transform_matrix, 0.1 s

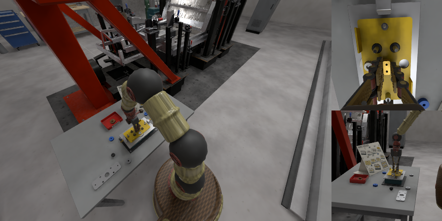R 552 2 104, 0 0 -100, 100 7 0, 14. Base. Camera 35 140 923, 47 -42 -77, -66 -75 0
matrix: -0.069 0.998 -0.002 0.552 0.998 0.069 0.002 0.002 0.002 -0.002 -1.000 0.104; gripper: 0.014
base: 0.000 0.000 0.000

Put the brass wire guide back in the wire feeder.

matrix: -0.069 0.998 -0.001 0.552 0.998 0.069 0.002 0.002 0.002 -0.001 -1.000 0.101; gripper: 0.008
